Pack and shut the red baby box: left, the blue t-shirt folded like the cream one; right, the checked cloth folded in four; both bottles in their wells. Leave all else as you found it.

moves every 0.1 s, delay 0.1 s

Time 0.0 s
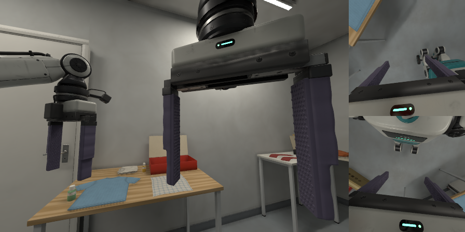C495 R512518283500600500408500540128e555486233 L431528324500600500591500460128e394496269 E523495

hold
B500500503
B500500509
B500500518
B500500527
L499500500 B500500536
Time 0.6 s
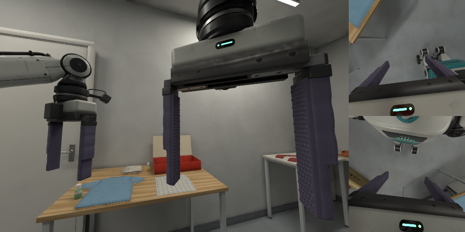C495 R512518283500600500408500540128e555486233 L431528324500600500591500460128e393496269 E523495

R499500500 B500500544
L499500499 B500500552
B500500559
B500500564
B500500569
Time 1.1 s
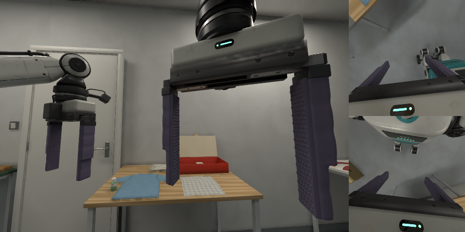C495 R512518283500600500408500540128e555486233 L430528324500600500591500460128e393496269 E523495

B500500573
B500500576
L499500500 B500500578
B500500579
B500500579
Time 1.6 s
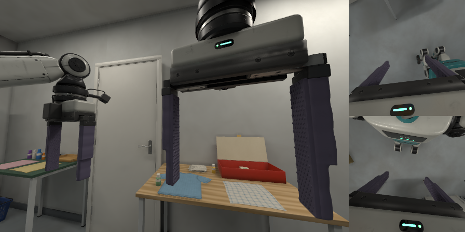C495 R512518283500600500408500540128e555486233 L430528324500600500591500460128e393496269 E523495

B500500578
B500500576
B500500573
B500500569
B500500563
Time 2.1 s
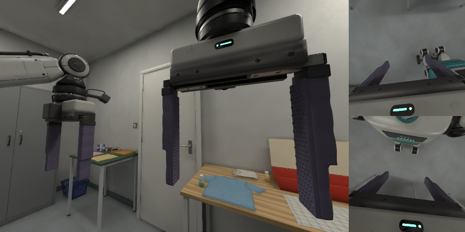C495 R512518283500600500408500540128e555486233 L430528324500600500591500460128e393496269 E523495

L501500500 B500500557
B500500550
B500500543
B500500535
B500500526
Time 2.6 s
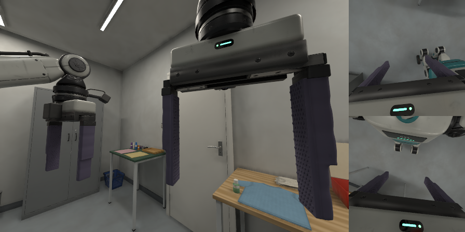C495 R512518283500600500408500540128e555486233 L430528324500600500591500460128e393496269 E523495

L501500500 B500500517
R501500500 L502500501 B500500508
B502500501
B508500497
L500500500 B516500495
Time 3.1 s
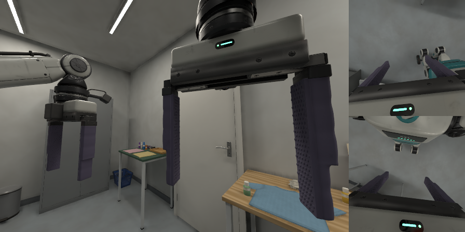C495 R512517283500600500408500540128e556486233 L431528324500600500591500460128e394496269 E523495

B523500492
B530500490
B537500488
B543499486
B548499484
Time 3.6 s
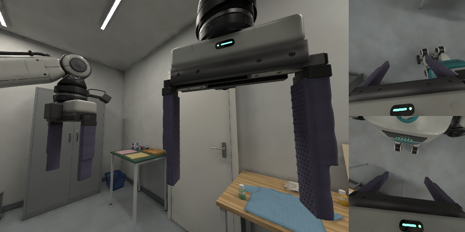C495 R512518283500600500408500540128e556486233 L431528324500600500591500460128e394496269 E523495

B553499483
B558499481
B561499480
L501500501 B564499479
B567499478
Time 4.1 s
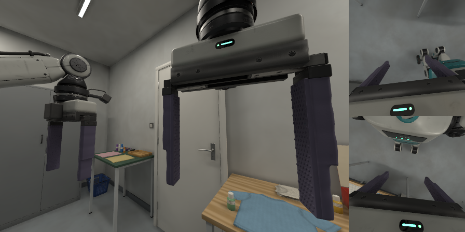C495 R512518283500600500408500540128e555486233 L431528324500600500591500460128e394496269 E523495

R501500500 B569498477
B570498477
B571498477
B570499477
B568499477
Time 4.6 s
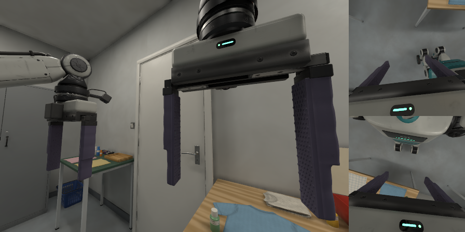C495 R512518283500600500408500540128e556486233 L431528324500600500591500460128e394496269 E523495

B566499478
B563498479
B560499480
B556499481
R499500500 B551499483
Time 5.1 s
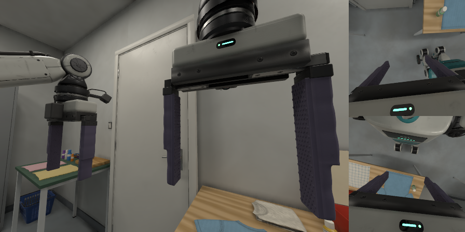C495 R512518283500600500408500540128e556486233 L431528324500600500591500460128e394496269 E523495

B545499485
B539500487
L499500499 B533500489
B526500492
B519500494
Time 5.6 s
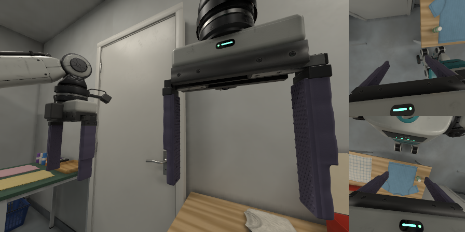C495 R512518283500600500408500540128e555486233 L431528324500600500591500460128e393496269 E523495

B512500496
B505500498
hold
hold
E497506
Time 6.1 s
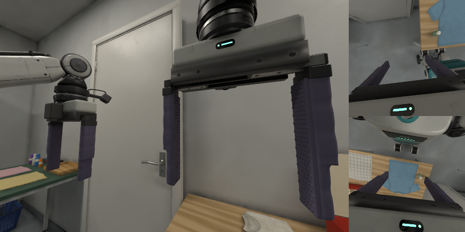C495 R512518283500600500408500540128e556486233 L431528324500600500591500460128e394496269 E523495

E487528
E471559
E455592
E443616
E439625
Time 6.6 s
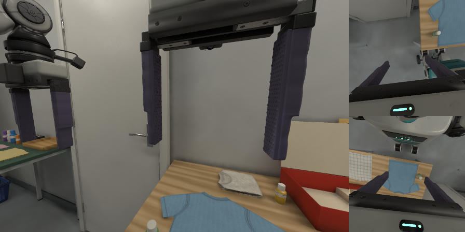C515 R503509284500600500403500524128e554478242 L415520311500600500597500476128e388488250 E514515

E443618
E454596
E470561
hold
hold
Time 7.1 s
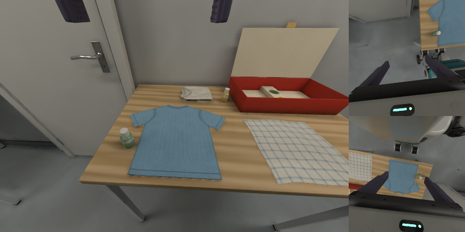C542 R489498288500600500400500501128e548467259 L398509293500600500600500499128e385477228 E500542

hold
hold
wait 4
L498501499500500499500
L496503499501500498500
L493505498502500497500e495504492
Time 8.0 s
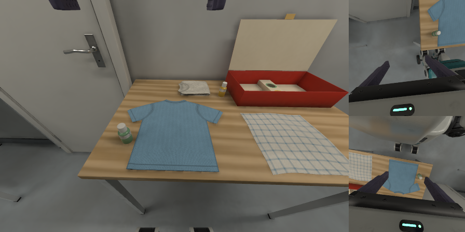C543 R489498288500600500400500500128e548467259 L397509292501600500600499500128e384477227 E500543

L491507497503500496500e494505488
L490508497504501495500e492508487
L489510498504501494500e490511486
L488513497504501493500e488514485
L488516497505502492500e486517483
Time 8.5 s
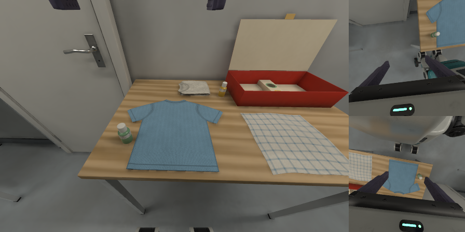C543 R489498288500600500400500500128e548467259 L392514291511599507599489498128e379483219 E500543

L489519499506503491500e486520482
L492522500507504490500e485522483
L495524502508505489500e484525484
L499526504508506489500e484528486
L503528506508507488500e485531489
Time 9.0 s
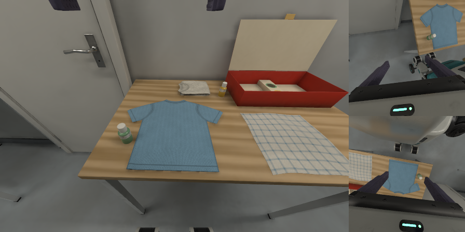C543 R489498288500600500400500500128e548467259 L387526291531593518595471488128e370496210 E500543

L509528509509508487500e485533492
L516528512510509487500e486533496
L523527514511511487500e486535501
L530525516511512487500e487536506
L537522517511513488500e489534511
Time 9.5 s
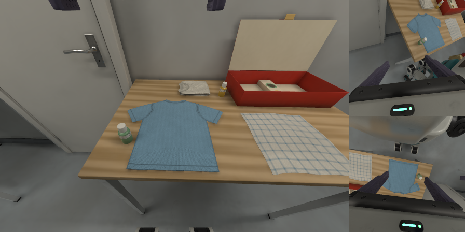C543 R489498288500600500400500500128e548467259 L396541297557578526580453464128e362516209 E500543

L537519518510513490500e490533518
L527518522505510495500e490534530
L516518527500506501500e492532541
L512517531498503505500
L516515533496501506500e501519551
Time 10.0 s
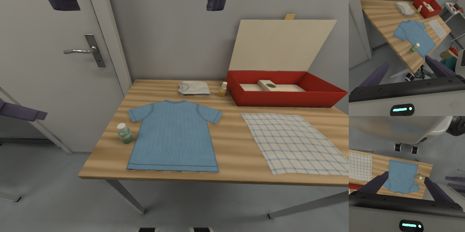C543 R489498288500600500400500500128e548467259 L411552310569569521567450445128e358533228 E500543

Re502498501 L524514532491498506500e506511552
Re501501501 L530513530488496506500e510502552
Re499503501 L532510528488495507500e514496550
L532508526489494509500e518491546
L531505524491493511500e520484542
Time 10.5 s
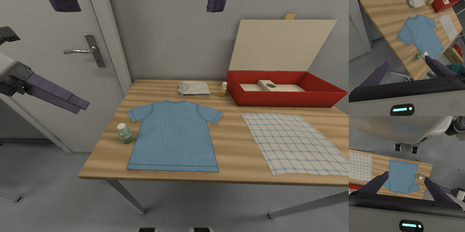C543 R489498288500600500400500500128e548467260 L426559327559580510576449459128e365534257 E500543

L528502522494492513500e522482539
L524500520496492514500e523480534
L520498519498492514500e523476528
L517496518499491515500e525474525
L514494516501491514500e524475520
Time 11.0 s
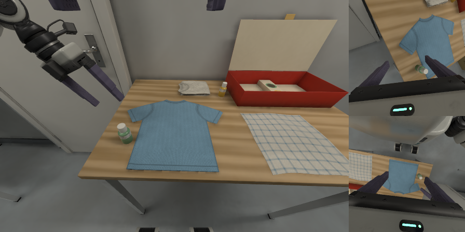C543 R489498288500600500400500500128e548467260 L439559338535593508592468476128e379521276 E500543

L511492514502491513500e522477515
L507491513503491512500e520477511
L505491512504493511500e518481509
L504491510504494509500e515484506
L503492508504494507500e513486504
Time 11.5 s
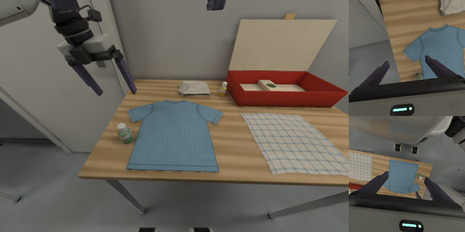C543 R489498288500600500400500500128e548467260 L444555346510598516599492491128e390510282 E500543

L502493506503495505500e510489503
L501495504502497504500e507493502
Le504496501
hold
hold
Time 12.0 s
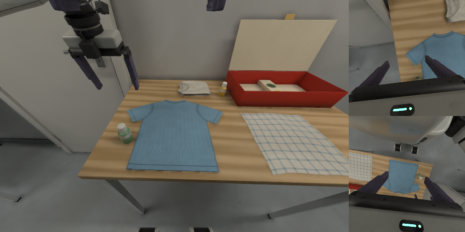C543 R489498288500600500400500500128e548467260 L445552348501598520600500497128e393506283 E500543

L501500500
hold
hold
hold
R499505505500500500496 L500502501500500500497
R497510510500500500492 L500504501499500500492
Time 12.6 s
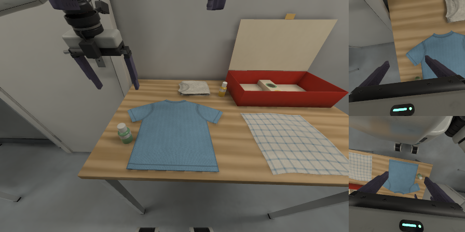C543 R488499289500600500400500500128e548467260 L445552348501598521600500497128e393506283 E500543

R496514513500501500500 L500505501
R496516514500501500485 L500506500499500500486
R496518515 L500507500499500500500
R494520515500501500493e499504507 L501508501498500500493
R493522514e499504506 L501508501498500500500
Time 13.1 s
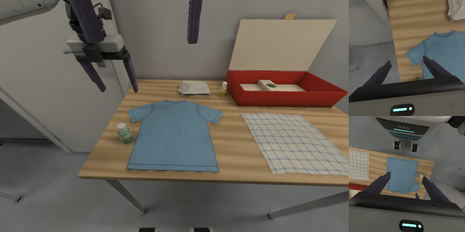C543 R486509296500600499400500502106e547470265 L445556348501598518600500497107e394508284 E500543

R493524512501501500493e500505508 L501508500498500501493
R492526509e501506508 L501509501498500501500
R492527506500501501492e501505507 L501510501498500500491
R490529502e501504506 L500511501498500500500
R489531498500500500491e500504506 L500511501498500500492
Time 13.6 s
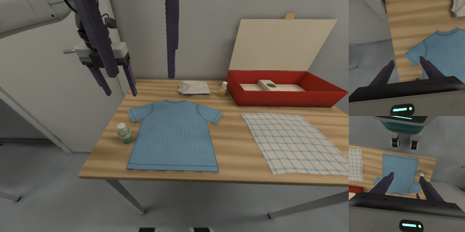C543 R481523301500600500400500503091e547473269 L446561349500599514600500497091e395509286 E500543

R488533496e499504505 L501510501497500500500
R487534494500500500492e498504505 L501510501497500500492
R488534493e496505505 L501511501498500500500
R487535492500500501492e495505505 L501511500498500500491
R487534492 L501511500498500500500
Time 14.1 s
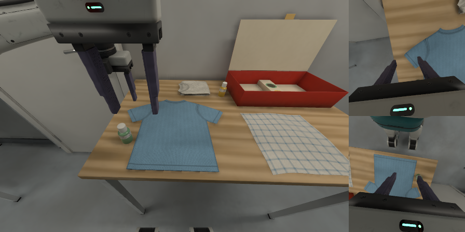C543 R474543297500600500400500503066e545475272 L446567349500600509600500497066e397512288 E500543

R489534492500500500493 L501510501498500500493
R490533493 L500510501497499500500
R491532494500500500493 L500510501497499500493
R493530494e492505503 L501510501498500500500
R494529494500500501494e492504502 L501509501499500500494
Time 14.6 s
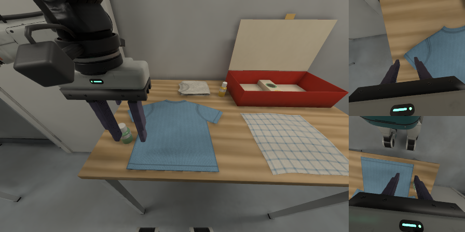C543 R469561293501600500400501503052e540479275 L447573350500600504600500497052e399515290 E500543

R494526495 L501508500499500500500
R495525495500500500495 L501508501498500500495
R495523495 L501507501
R496520496500500500497 L500506500499500500497
R497518497 L500505500499500500500
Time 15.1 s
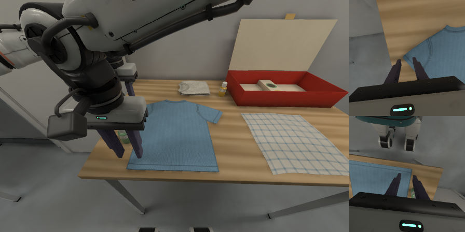C543 R466574291500600500400500503038e536482277 L447577350500600502600500497038e400517291 E500543

R498515497 L500505501499500500500
R499508498
hold
hold
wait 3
L501500501
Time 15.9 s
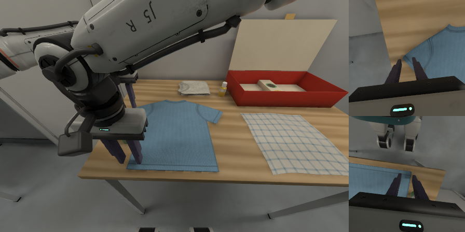C543 R466578290500600500400500503038e535484278 L447578350500600501600500497038e400517291 E500543

hold
L500500500
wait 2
R500502500 L502501500
R500503500500500500495 L504502499500500500497
R501505499 L505504499
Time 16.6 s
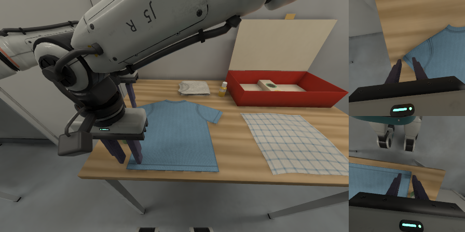C543 R466579290500600500400500503038e535484278 L448579350500600501600500497038e401517292 E500543

R501506499500500500494 L505505499
R501506500e503505505 L504506499500500500497
R501506500e504507508 L502506499
R501506500e503506507 L501506500
R500505500e502506506 L501506500
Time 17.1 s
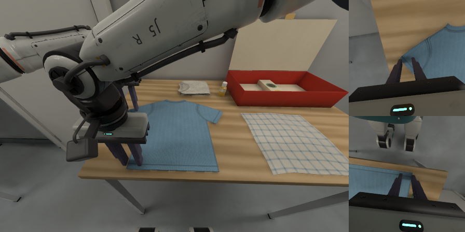C543 R466582290500600500400500503032e535487281 L450581350500600501600500497034e401519292 E500543

R500504500 L501506500
R500504500 L500505500
hold
hold
hold
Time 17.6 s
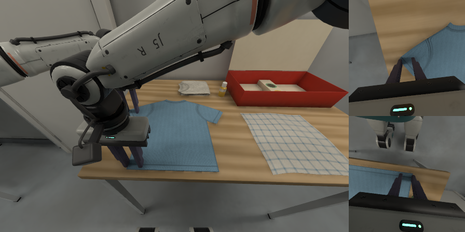C543 R466584290500600500400500503032e535488282 L450584350500600501600500497034e401520292 E500543

R500502500 L500502500
R500503500 L500503500
hold
hold
R500502500500500500495 L500502500499501500495
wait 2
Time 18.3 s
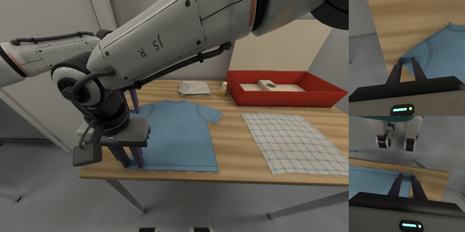C543 R466584290500600500400500503032e535488282 L450584350500600500600500497034e401520293 E500543

hold
hold
hold
R500502500500500501496 L500502500500500500496
R501502500 L501502500
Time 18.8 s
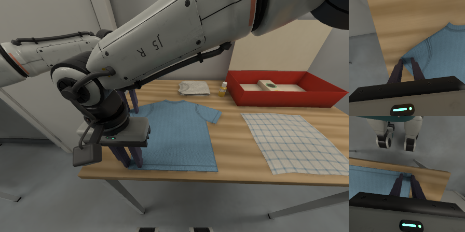C543 R466584290500600500400500503023e535488282 L450584350500600500600500497025e401520293 E500543

R502502500500500500495 L502501500500500500495
R503502500 L503501500
R503502500500500500496 L503502500500500500495
R504502500 L503502500
R503502500500500500496 L503502500500500500495
